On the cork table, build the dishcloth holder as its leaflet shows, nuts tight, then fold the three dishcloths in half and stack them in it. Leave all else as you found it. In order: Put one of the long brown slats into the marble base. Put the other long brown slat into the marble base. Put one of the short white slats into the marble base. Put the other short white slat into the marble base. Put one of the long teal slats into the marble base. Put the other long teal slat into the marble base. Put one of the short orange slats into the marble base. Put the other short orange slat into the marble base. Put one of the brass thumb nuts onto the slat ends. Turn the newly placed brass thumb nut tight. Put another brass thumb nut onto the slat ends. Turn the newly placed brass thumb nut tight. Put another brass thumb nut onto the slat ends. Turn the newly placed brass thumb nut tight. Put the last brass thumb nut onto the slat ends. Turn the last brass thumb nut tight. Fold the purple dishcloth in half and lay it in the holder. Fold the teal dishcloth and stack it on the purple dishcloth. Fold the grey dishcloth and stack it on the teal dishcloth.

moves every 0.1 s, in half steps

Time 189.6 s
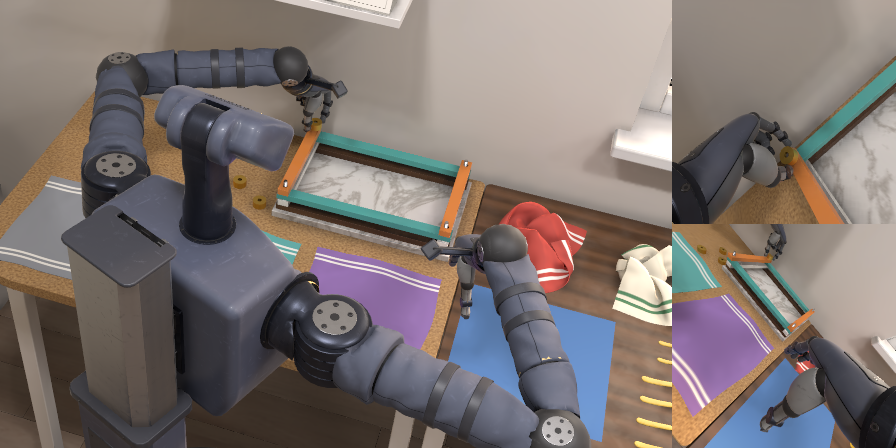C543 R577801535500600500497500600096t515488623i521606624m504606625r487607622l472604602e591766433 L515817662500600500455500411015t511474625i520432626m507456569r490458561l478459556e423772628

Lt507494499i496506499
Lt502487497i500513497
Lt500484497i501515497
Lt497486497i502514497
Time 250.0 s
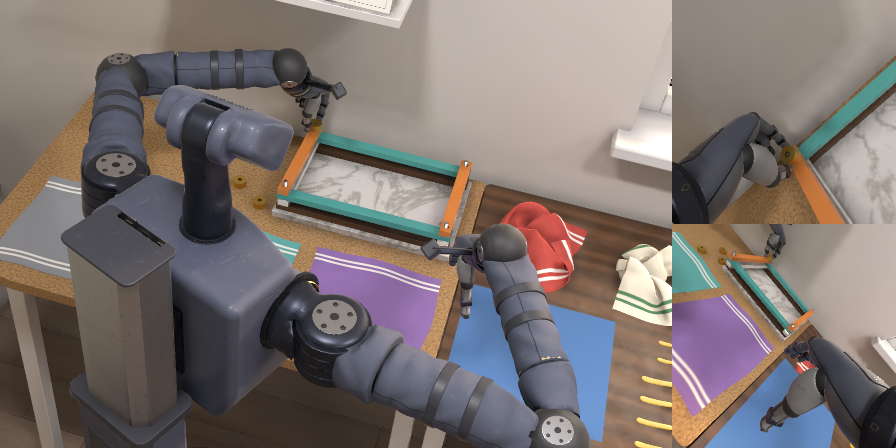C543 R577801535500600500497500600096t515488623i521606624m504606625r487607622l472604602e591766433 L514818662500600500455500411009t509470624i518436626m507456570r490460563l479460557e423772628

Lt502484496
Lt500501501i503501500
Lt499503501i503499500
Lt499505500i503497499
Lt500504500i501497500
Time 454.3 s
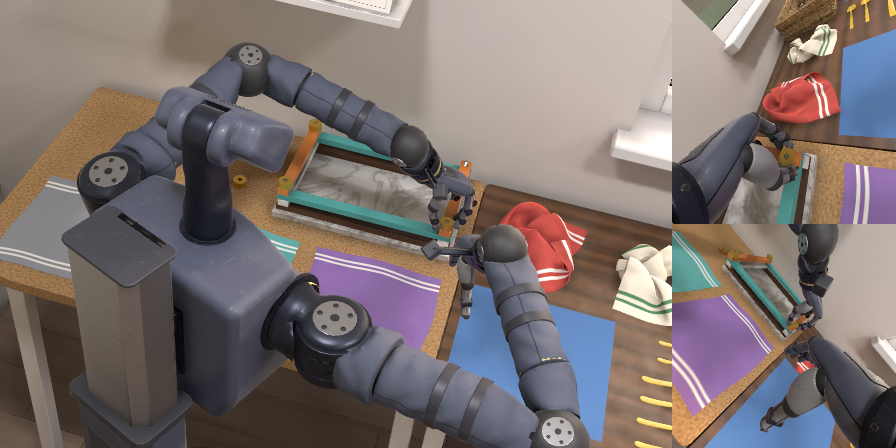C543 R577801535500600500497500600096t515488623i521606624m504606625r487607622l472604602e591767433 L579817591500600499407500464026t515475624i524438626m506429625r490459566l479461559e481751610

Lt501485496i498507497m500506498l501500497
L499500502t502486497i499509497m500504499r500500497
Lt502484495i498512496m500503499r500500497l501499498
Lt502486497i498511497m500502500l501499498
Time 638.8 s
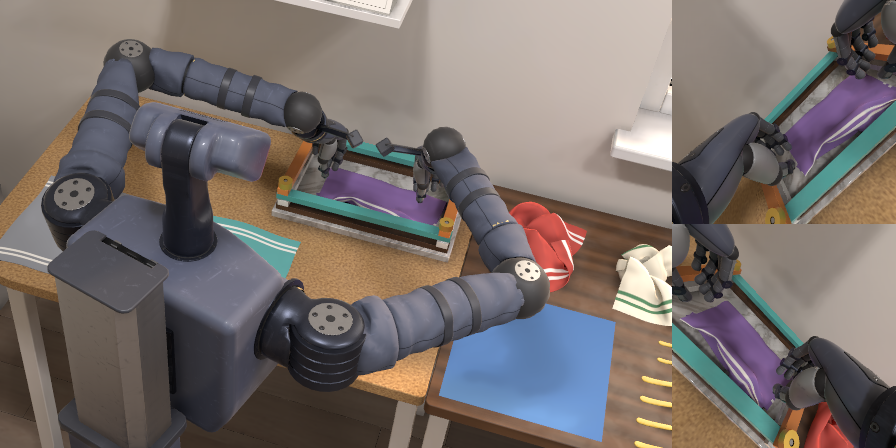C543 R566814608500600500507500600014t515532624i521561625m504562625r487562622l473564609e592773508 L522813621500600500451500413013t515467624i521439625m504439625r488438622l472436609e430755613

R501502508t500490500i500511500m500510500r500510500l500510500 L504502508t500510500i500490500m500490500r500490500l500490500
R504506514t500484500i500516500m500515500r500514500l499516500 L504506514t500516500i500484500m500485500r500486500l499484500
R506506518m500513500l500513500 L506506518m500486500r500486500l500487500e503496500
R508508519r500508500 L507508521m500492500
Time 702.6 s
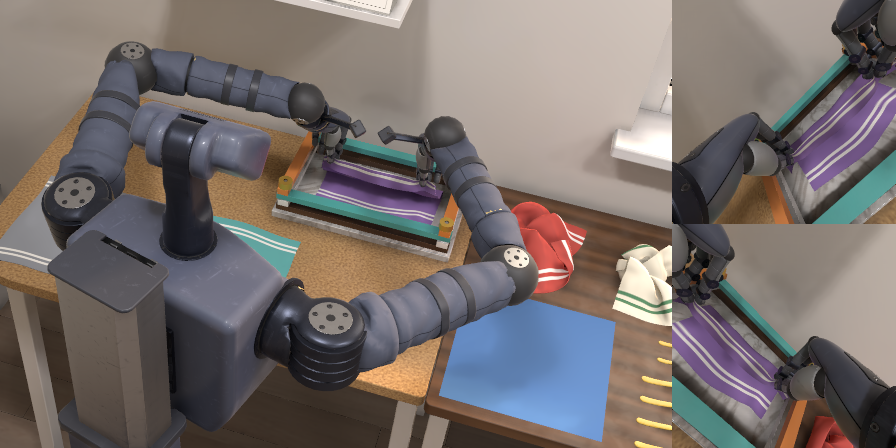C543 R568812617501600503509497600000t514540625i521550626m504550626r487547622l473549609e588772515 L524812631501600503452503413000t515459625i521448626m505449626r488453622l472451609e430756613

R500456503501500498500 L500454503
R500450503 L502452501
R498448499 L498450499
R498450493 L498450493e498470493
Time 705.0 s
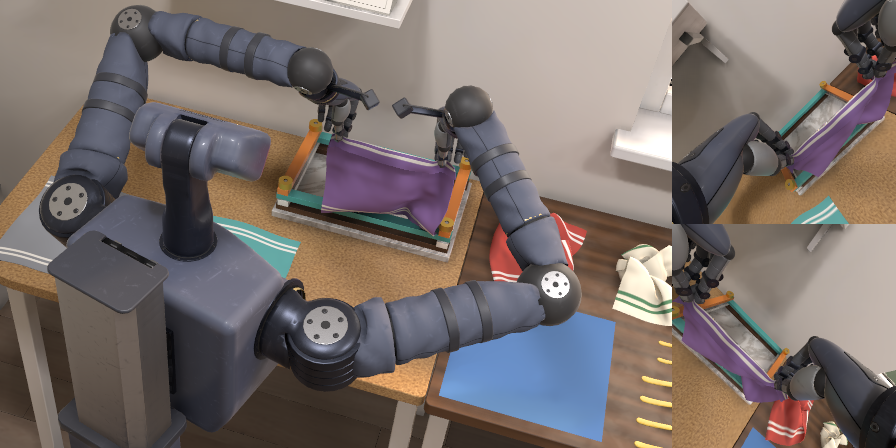C543 R569773584502600504509496600000t514540625i521550626m504550626r487547622l473549609e597757490 L524774598501600503452504413000t515459625i521448626m505449626r488453622l472451609e436732605

R508524483 L508522483
R506516489 L506516489
R502508494 L502508494
hold
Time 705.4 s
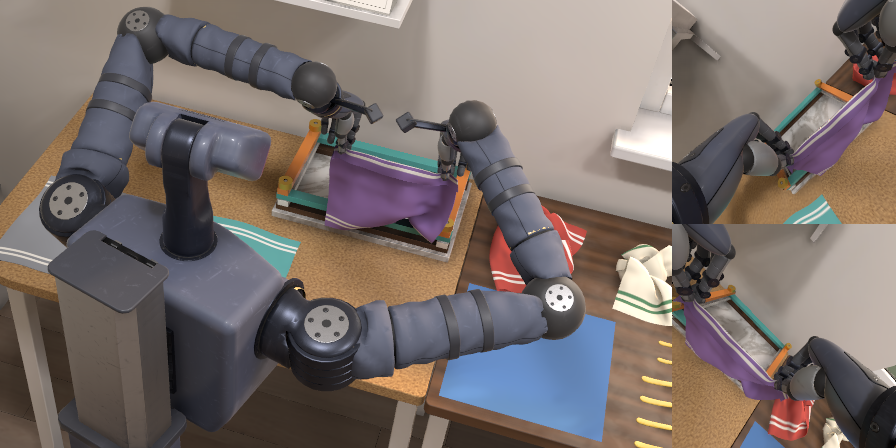C543 R570777581501600504509496600000t514540625i521550626m504550626r487547622l473549609e598759487 L526777595501600503452503413000t515459625i521448626m505449626r488453622l472451609e439733604

hold
L500500500
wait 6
R499502494 L498502493
R496506486499500502500 L496506486497500500500
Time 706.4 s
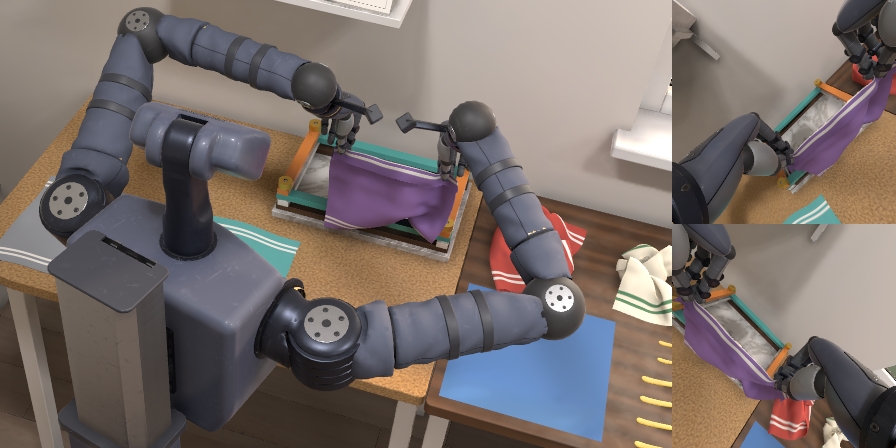C543 R570778581502600504509496600000t514540625i521550626m504550626r487547622l473549609e598759486 L526778594501600503452503413000t515459625i521448626m505449626r488453622l472451609e439733604

R492512478497500500500 L493512479
R491516473496500502500 L491516473497498500500
R491520467496498502500 L489520466496498502500
R490522464496498502500 L489524463496500502500
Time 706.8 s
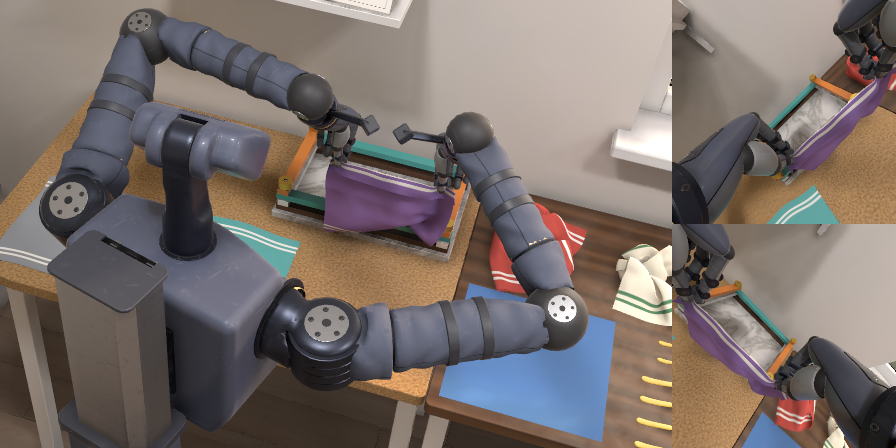C543 R568781575501600501508499600000t514540625i521550626m504550626r487547622l473549609e599761482 L524781588500600501452501412000t515459625i521448626m505449626r488453622l472451609e440733605

R489528466496500502500 L489528466496500502500
R491534470496500502500 L490534471496500502500
R491538473494500501500e501506476 L491538475496500502500e509508502
R491538475494500501500 L491540475494500501500e509510502
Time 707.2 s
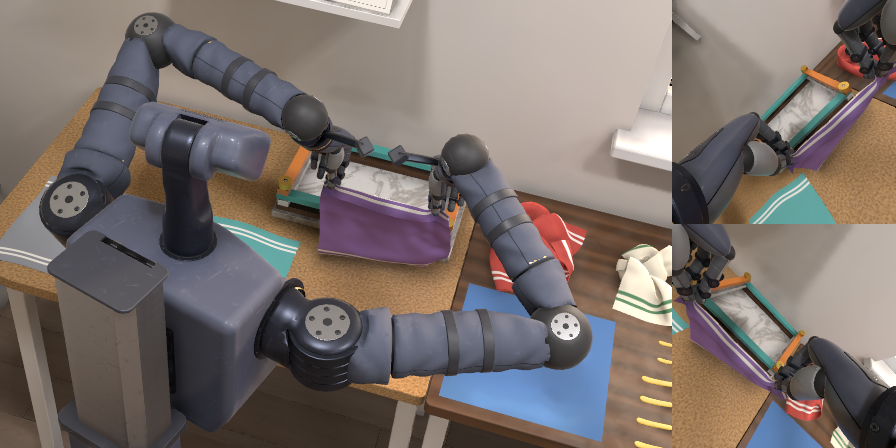C543 R566788568500600498508502600000t514540625i521550626m504550626r487547622l473549609e600763476 L522788582499600498452498412000t515459625i521448626m505449626r488453622l472451609e442735605

R491538475496500502500 L491538475
R490540474496500502500i498482492 L491538475496500502500
R493538474496500502500 L491538473496500502500
R493538474496500502500 L491538473496500502500
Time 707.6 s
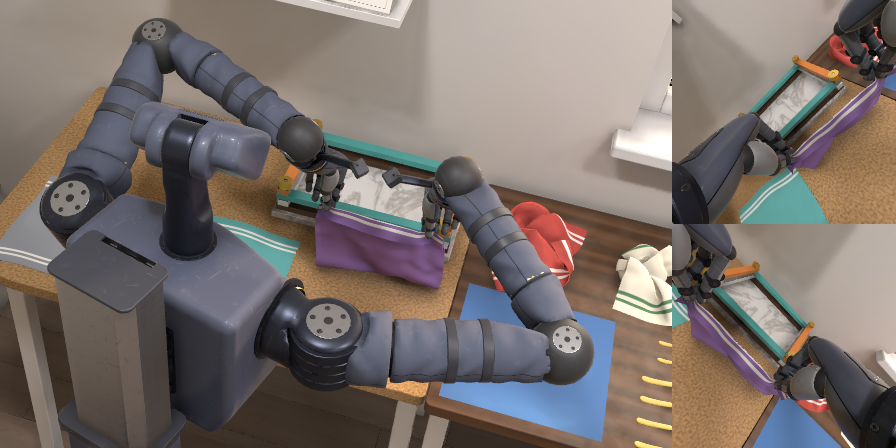C543 R565797562498600495508505600000t514540625i522550626m504550626r487547622l473549609e600766471 L520797576499600495452495412000t515459625i521448626m505449626r488453622l472451609e445739606

R491538473494500501500 L491538473496500502500
R490536471494500501500t504533485 L491536473494500501500
R491536470495500503500 L490536471494500501500
R491536470496500502500 L491536470496500502500
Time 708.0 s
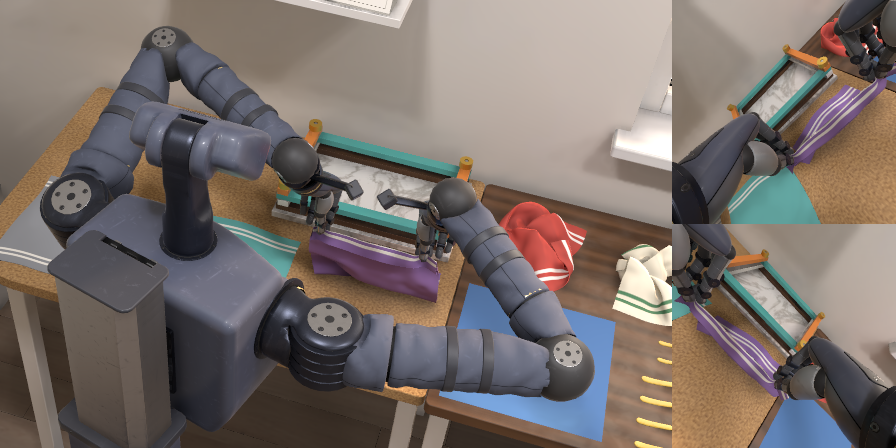C543 R562805556497600491508509599000t514541625i522550626m504550626r487547622l473549609e600768466 L518805569498600491452491413000t515459625i521448626m505449626r488453622l472451609e448743606

R491536473494500501500 L491536470496500502500e517510498
R491536473494500501500 L491538473495500503500
R490536471496500502500 L491536473494500501500
R491536470496500502500 L491536470494500501500
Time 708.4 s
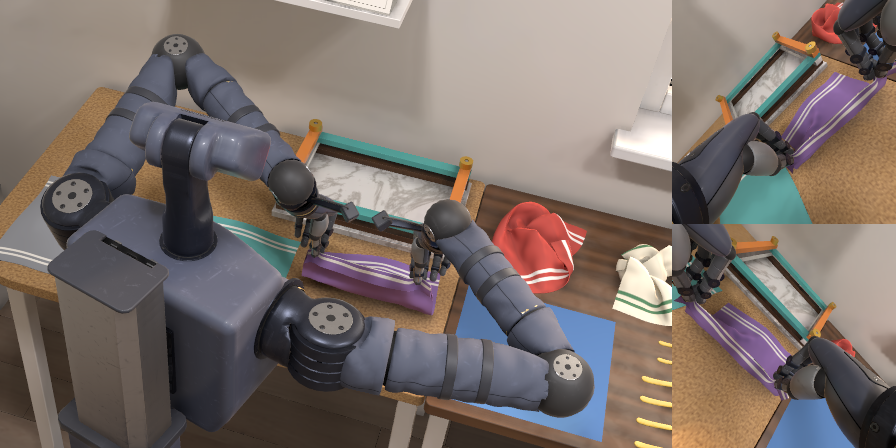C543 R561813550496599488508512599000t514541625i522550626m504550626r487547622l473549609e599771461 L516813563497599487452487413000t515459625i521448626m505449626r488453622l472451609e452746606

R491534470494500501500 L489534468496500502500
R489532468493500502500 L489532468496500502500
R491532467495500503500 L489532468493500502500
R489532466496500502500 L491532467493500502500
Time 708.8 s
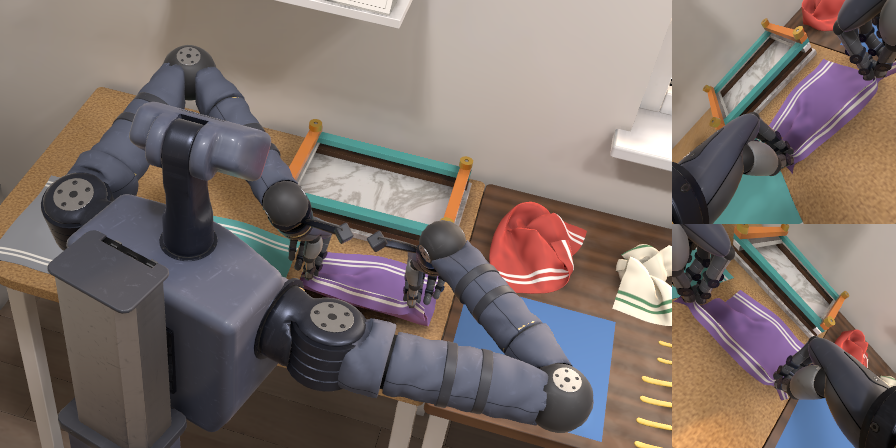C543 R558820542495599484508517598000t514541625i522550626m504550626r487547622l473549609e598772455 L514821556495599483453483414000t515459625i521448626m505449626r488453622l472451609e457751605

R489532466494500501500 L489532466493500502500
R489532468493500502500 L491532467
R491528473 L490528471497500500500
R491524473 L490524474
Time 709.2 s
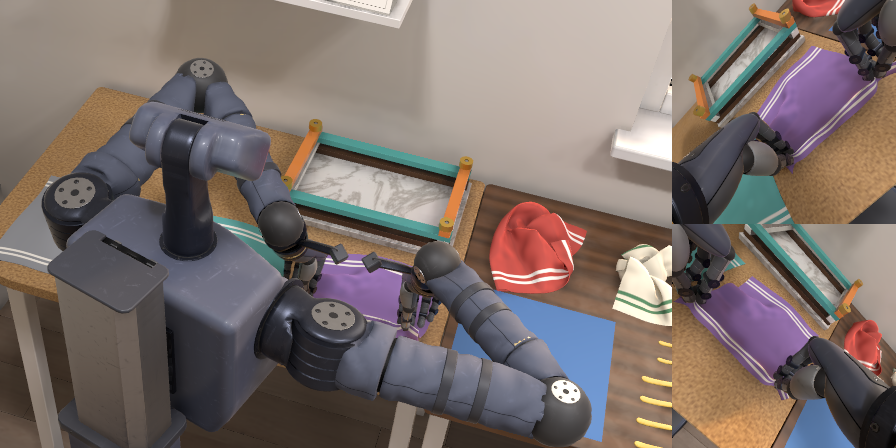C543 R556827535494598480507520598000t514541625i522550626m504550626r487547622l473549609e597773450 L512827549494598480453480414000t515459625i521448626m505449626r488453622l472451609e462756603

R493518479 L493518479
R496512486 L497512485
R498506493 L498506493
hold
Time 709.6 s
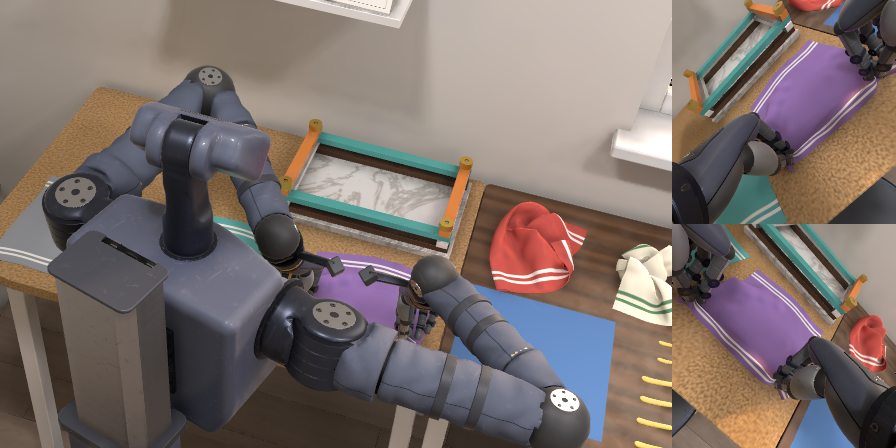C543 R555830532494598480508520598000t514541625i522550626m504550626r487547622l473549609e596773447 L511830545494598480453480414000t515459625i521448626m505449626r488453622l472451609e465758602

hold
hold
hold
R500500497 L500500497499500502500e501494498
R498500493497500500500 L497498495496500502500
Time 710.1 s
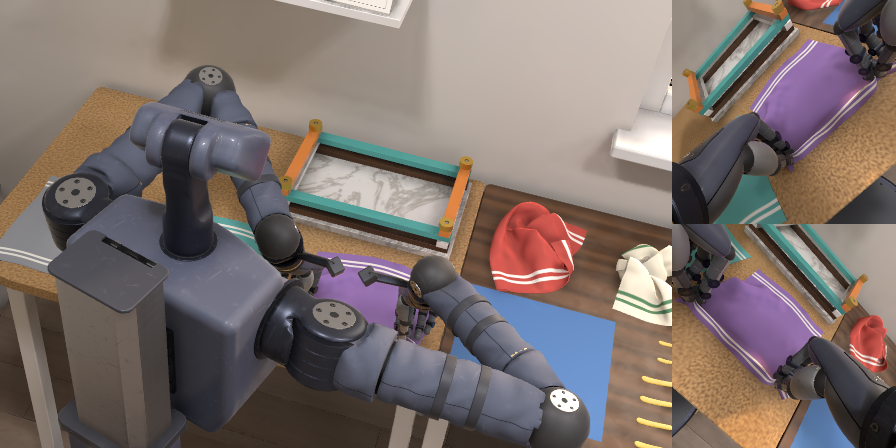C543 R555830531494598480507521598000t514541625i522550626m504550626r487547622l473549609e596773447 L511830545494598479453479414000t515459625i521448626m505449626r488453622l472451609e465758602

R496498489493500502500 L496498492494502501500
R494498488492500501500 L494498488493502502500
R494498485490500503500 L494498485492500504500
R494498482490500503500 L495498481489500504500
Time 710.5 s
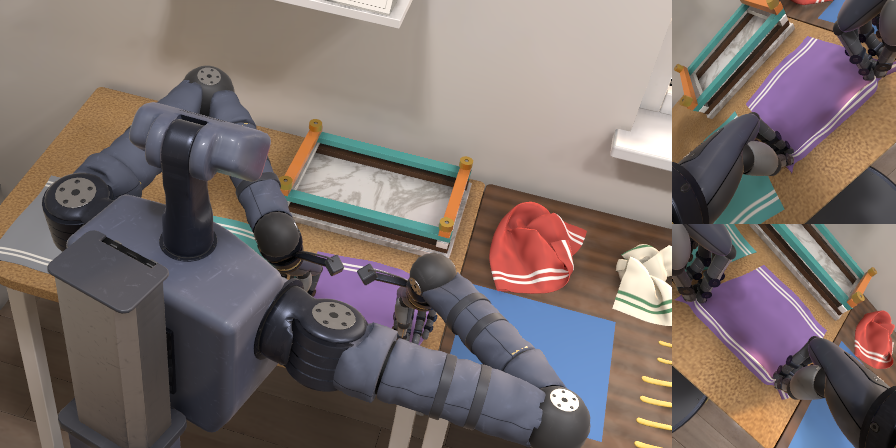C543 R554830528492596473507527596000t514541625i522551626m504551626r487547622l473549609e596773447 L510830542492596474453473416000t515459625i521448626m505449626r488453622l472451609e464759602

R495500481490500503500 L495500481489500504500
R495502481490500503500 L494502482490500503500
R495504483490500503500 L494502485490500503500
R496504486490500503500 L494502485490500503500
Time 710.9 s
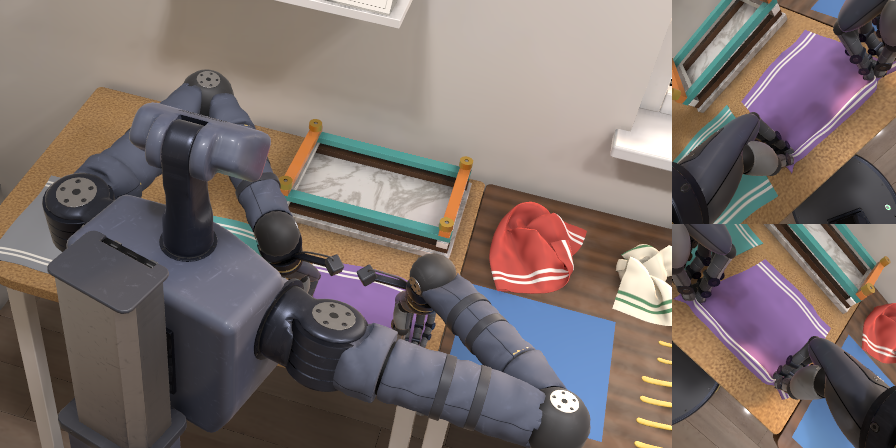C543 R553830524491594467506534594000t514541625i522551626m504551626r487547622l473549609e596773446 L508830538490594466454466418000t515459625i521448626m505449626r488453622l472451609e464761603

R496502489493500502500 L496502489
R498500493496500502500 L498502493496500502500
R498500496
hold
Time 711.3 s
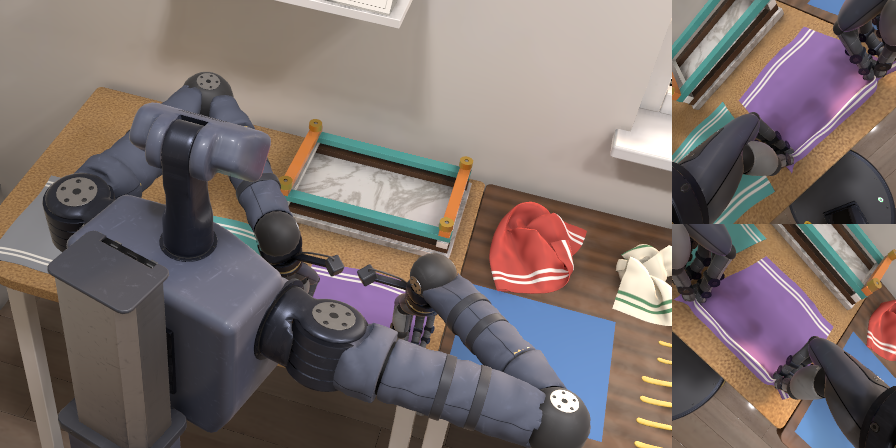C543 R552831523489593464506537593000t514541625i522551626m504551626r487547622l473549609e596773447 L508830536489593464454463419000t515459625i521448626m505449626r488453622l472451609e464762603

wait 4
Lt504469485
Rt503524490i497488495m500496497r500504500l499504501 Lt503477489i499514494m499504497r499496500l499497501
Rt502504497i499503500m500507499r499515502l498511501 Lt501496496i500496500m499493499r499489500l499488501
Rt501487499i499510499m500511498r500517500l499521501 Lt500513499i500486499m499484500r499480500l499480501
Rt501482499i500517500m500517500r500517499l500517500 Lt500518500i500484499m500486500r500484500l500484500
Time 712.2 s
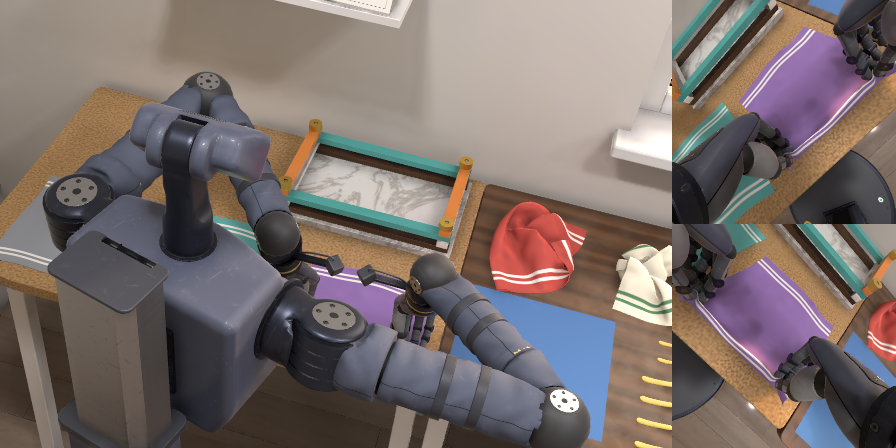C543 R552831523489593464506537593000t514541624i521555626m504556625r487558623l471559610e596773447 L508830536489593464454463419001t515459623i521443626m504443625r487443622l471440610e464762603

Rt501479500i500520499m500515501r501510499l501509499 Lt500520501i500484499m500486501r501491500l501492499
Rt500490500i500511500m500509501r501507499l501505499 Lt500510501i500493500m500494500r501494500l502494499
Rt500498500i500502499 Lt500502500
Ri500498500r500502500 Li500501500
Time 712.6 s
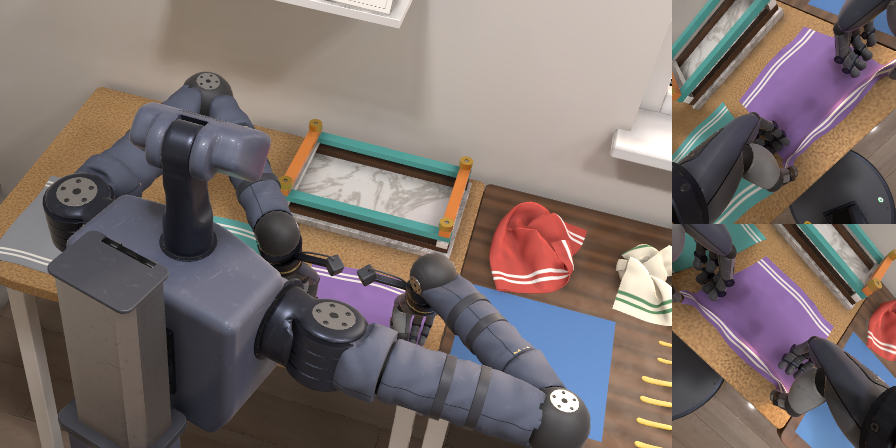C543 R552831523489593464506537593033t515523624i521571625m504570625r488569621l472571610e596773447 L508830536489593464454463419032t515477625i521429625m504430625r488431622l473429609e464762603

Rm500499500 Li500501500
hold
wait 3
R502496501t500493500i500507500m500507500r500507500l500507500 L498496499t500507500i500493500m500493500r500493500l500493500
R503490500t500484500i500515500m500516500r500513500l500516500 L497490500501500498500t500515500i500485500m500485500r500484500l500485500
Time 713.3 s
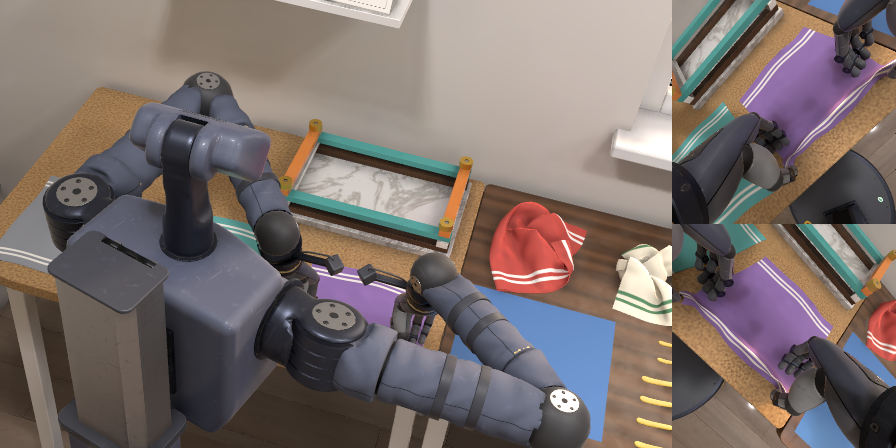C543 R553830523489593464506537593037t515521624i521573626m504573625r487574622l472576610e596773447 L508830536489593464454463419037t515479624i521427626m504427625r488427622l473424610e464762603

R504484501t500484500i500516500m500516500r500514500l500516500 L498484503t500516500i500484500m500484500r500484500l500485500
R507478501501502498500i500510500r500511500 L498478506503500500500
R509474502503502500500 L498474506i500496500m500496500
R509474505503500500500 L499474507503500500500
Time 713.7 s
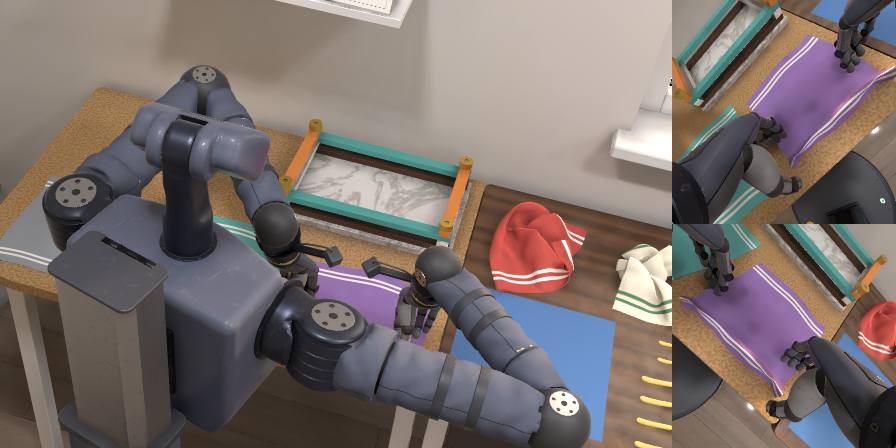C543 R554825523489593466507535593063t515508624i521586626m504586625r487587622l473588610e595772445 L507825537489593466454465419064t515492624i521414626m504414625r488413622l473411609e463759603

R510476510507500498500l500502499 L503476512507500498500
R509480517511500496500 L505480517511500496500
R509482520512500497500 L507484521514500496500
R510484523514500496500l499504499 L508484522514500496500
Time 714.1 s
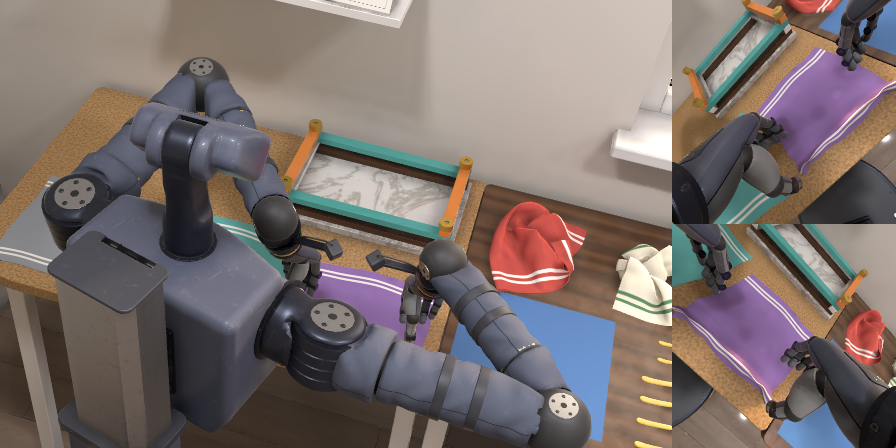C543 R556821527492596473508527596064t515507624i521586626m504586625r487587622l473587610e595771445 L509821542492596474453473416064t515493624i521414626m504414625r488413622l473412609e462755603

R510486523515500494500 L510486523517500495500
R509488525517500495500l499503499 L509488525517500495500e502474494
R509492525515500497500l499500500 L509494525514500496500e501476493
R509498525514500496500l500499500 L509498525514500496500e501484496
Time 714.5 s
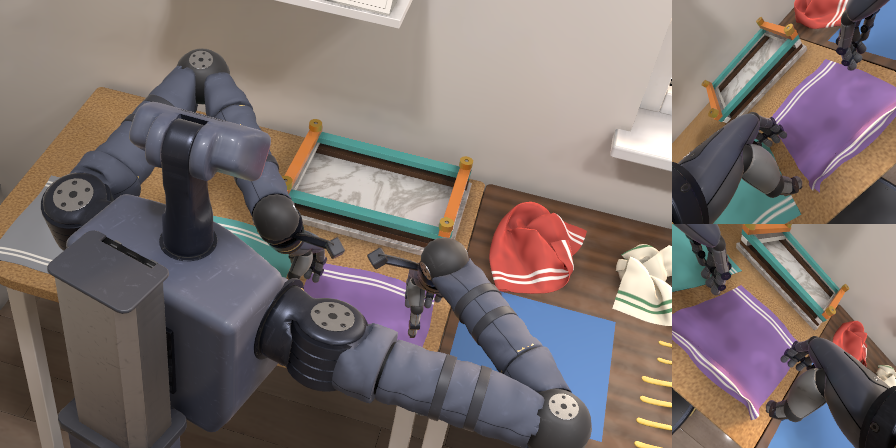C543 R559819533495599484508516598064t515507624i521586626m504586625r487587622l472590609e595770444 L511819547495599485452484414064t515493624i521414626m504414625r488413622l473412609e462749601

R509504525514500496500l500499500 L509504525514500496500
R509508525514500496500 L509506527514500496500
R507508523514500496500 L507508523514500496500
R505506519512500497500 L505508519511500496500
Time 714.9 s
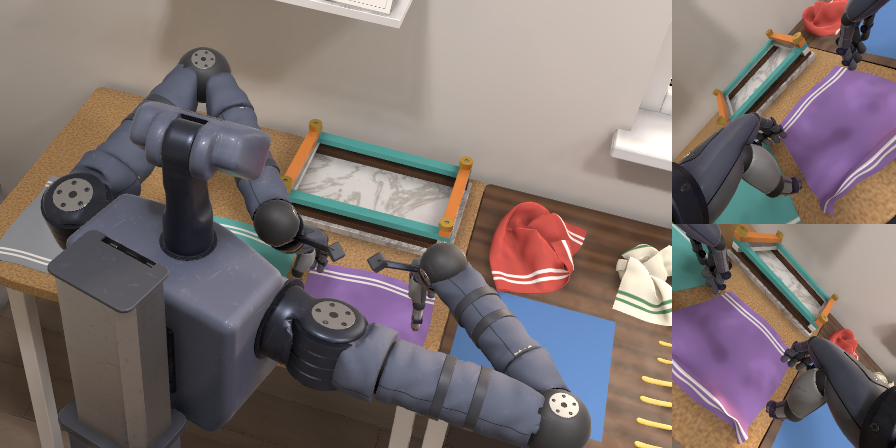C543 R560820539498600494509506599064t515507624i521586626m504586625r487587622l472589609e595771444 L513820553498600495452495413064t515493624i521414626m504414625r488413622l473412609e463748601

R503506515510500497500 L504506514508500496500
R504504511507500498500 L503504510507500498500
L501502506
hold
hold
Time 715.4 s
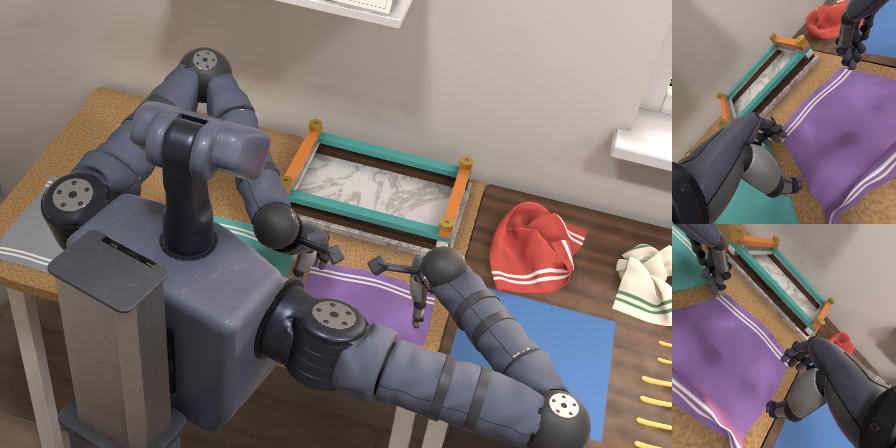C543 R561821541499600498509502600064t515507624i521586626m504586625r487587622l472589609e595772444 L513821555500600499451499413064t515493624i521414626m504414625r488413622l473412609e463748600

hold
R498504499 L501504498
R497510498 L501508496
R497516495501500498500 L502514494
R497520495503498500500 L502520491503502500500
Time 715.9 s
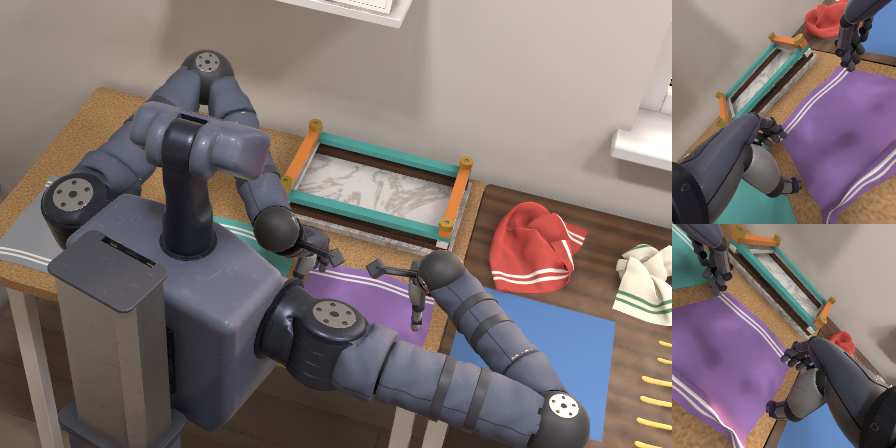C543 R561823540500600499509501600064t515507624i521586626m504586625r487587622l472589609e595772444 L513823555500600499452499413064t515493624i521414626m504414625r488413622l473412609e465749600

R496524492503498500500 L503524490
R495528491503498500500 L504526488503502500500
R495528491503498500500 L503528487
R495528491 L500528487501500498500e518530494
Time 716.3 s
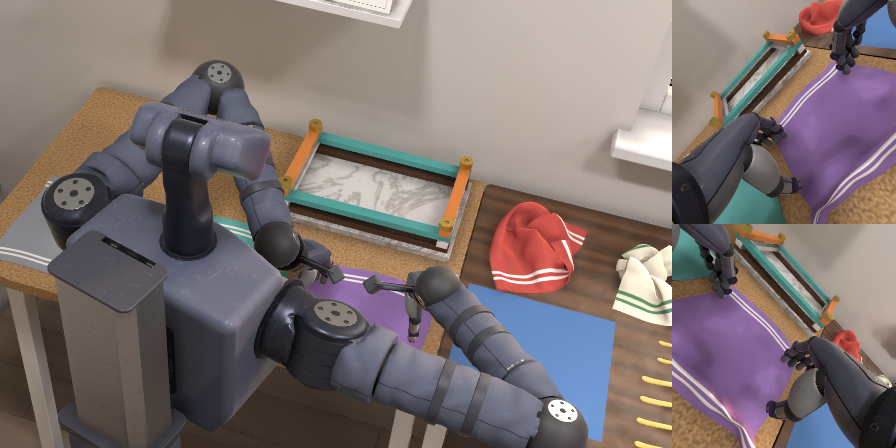C543 R560829538500600501507499600064t515507624i521586626m504586625r487587622l472589609e594773441 L514829552500600501450500413064t515493624i521414626m504414625r488413622l473412609e469753598

R496524492501500498500 L499524492501500498500e511538499
R498522493501500498500 L498522496503500500500e508536499
R500518497e500498497 L498518499e503530502
R500512500 L498512499e500530503
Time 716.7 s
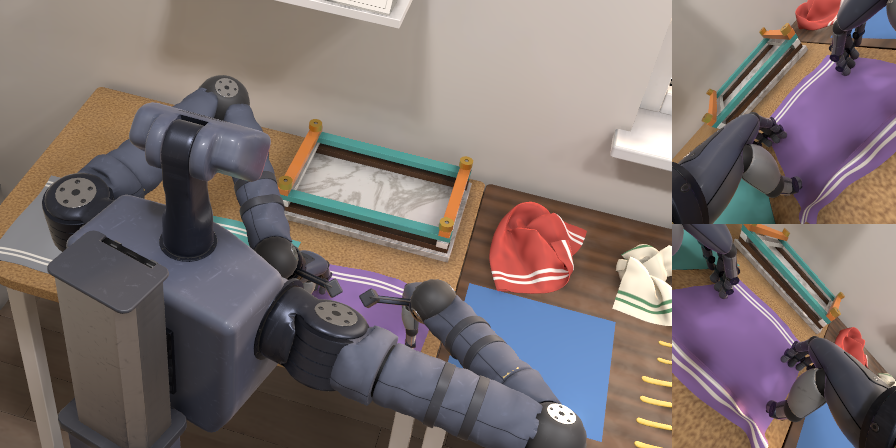C543 R559834537500600502507498600064t515507624i521586626m504586625r487587622l472589609e593773440 L514834551500600502450502413064t515493624i521414626m504414625r488413622l473412609e471761598

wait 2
R500500500
hold
L500500500
R500502500 L500502500
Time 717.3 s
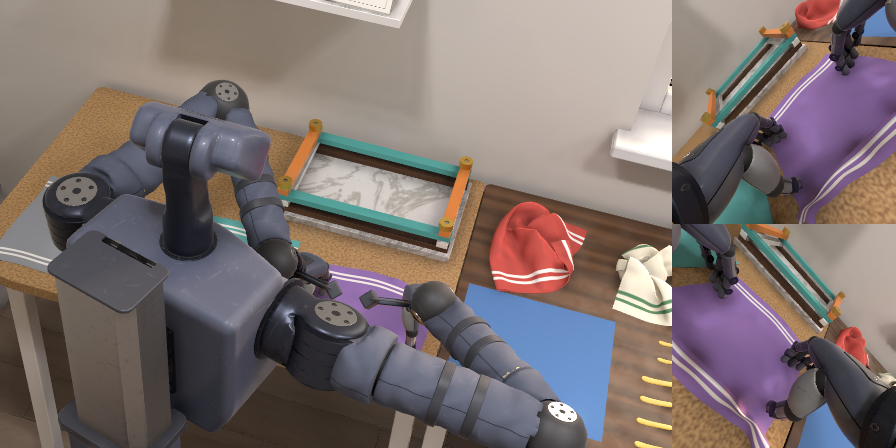C543 R559835537500600502507498600064t515507624i521586626m504586625r487587622l472589609e593773441 L514834551500600502450502413064t515493624i521414626m504414625r488413622l473412609e471763598

R500504500 L500504500
R500506500 L500506500
R500506500 L500506500
R500506500 L500506500
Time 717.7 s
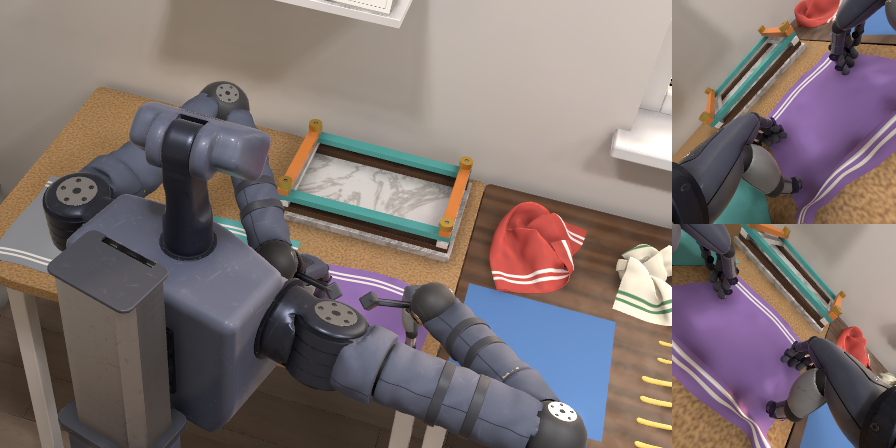C543 R559835537500600502507498600064t515507624i521586626m504586625r487587622l472589609e593773441 L514835551500600502450502413064t515493624i521414626m504414625r488413622l473412609e471763598

L500506500
hold
R500504500t501500501
Lt501500500
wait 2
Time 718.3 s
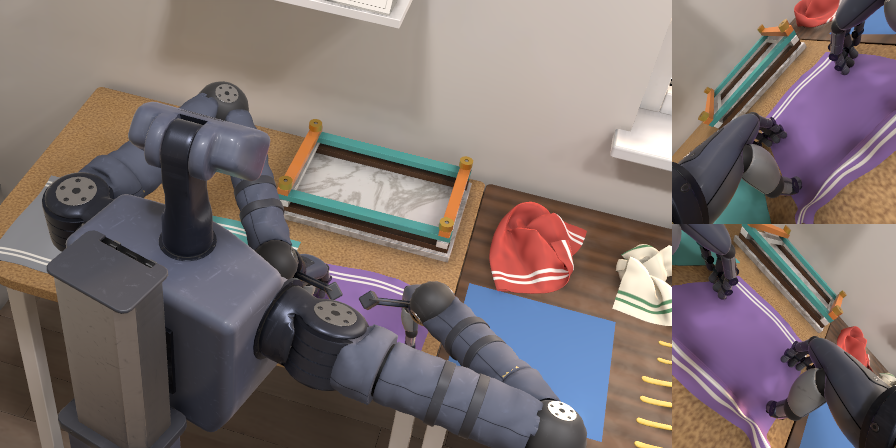C543 R559835537501600501507499600064t514507625i521586626m504586625r487587622l472589609e594774441 L514835551500600502450501413064t515493624i521414626m504414625r488413622l473412609e471764598

R501504498503500500500
hold
hold
R500506500t501503500i500496500m500496500r500496500l500495500 Lt501495501i500503500m500504500r500504500l500502500
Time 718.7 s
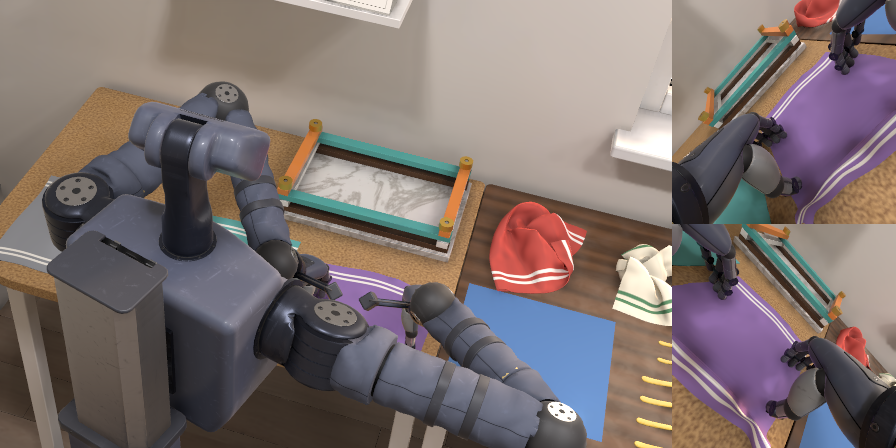C543 R559835537501600502507498600064t515507625i521586626m504586625r487587622l472589609e593773441 L514835551500600502450501413064t515493624i521414626m504414625r488413622l473412609e471764598

Rt500503500m500495500r500495500l500494500 Lt501494500i500504500m500505500r500505500
Ri500495500m500495500l500495500 Li500504500l500503500
R500504500t501504500i500495500m500495500r500495500l500495500 L499506502501500498500i500504500m500505500r500505500l500503499
Ri500495500m500495500r500495500l500494500 L500504503t500494500i500505500m500505500r500505500l500504500
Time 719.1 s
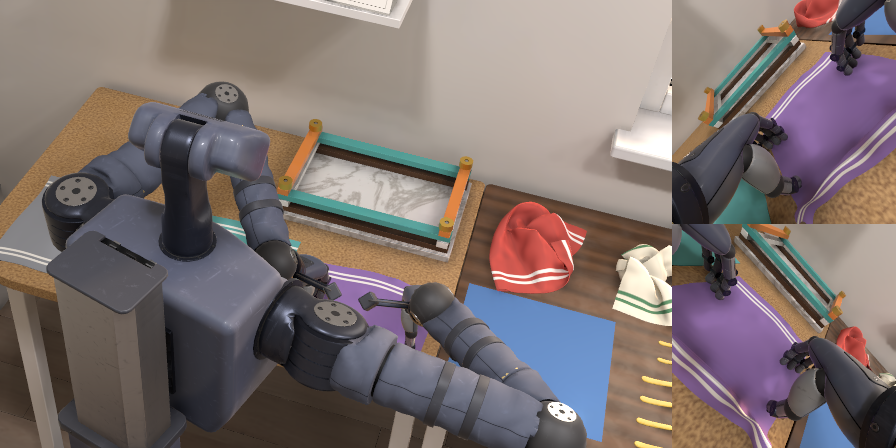C543 R559835537501600502507498600057t514508625i521580626m504580626r487581622l473581609e593773441 L514835551500600501450502413058t515492624i521419626m504419625r488419622l473416609e471764598

R502504501t501504500i500495500m500495500r500495500 Lm500505500r500505500l500504500
Ri500495500m500495500r500495500l500495500 L502506501i500505500m500505500r500505500l500505500
Rt501505500i500495500m500495500r500495500l500495500 Lt500499500i500505500m500505500r500505500
Ri500494500m500495500r500494500l500495500 L500504503i500506500m500505500r500505500l500504500
